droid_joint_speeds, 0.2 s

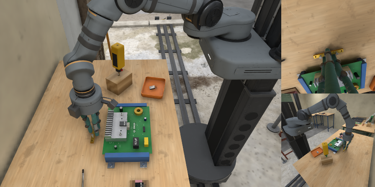R joints -22 -5 62 84 -10 39 -12, 587 258 19, 0 0 -100, 49 -87 0, 19. Torso joints 809. Base. Camera 418 735 657, -1 -73 -69, -100 2 0

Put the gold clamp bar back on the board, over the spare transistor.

[0.01, -0.01, -0.15, 0.07, -0.02, 0.09, -0.03, 1.00, 0.000, 0.000, 0.000, 0.00]
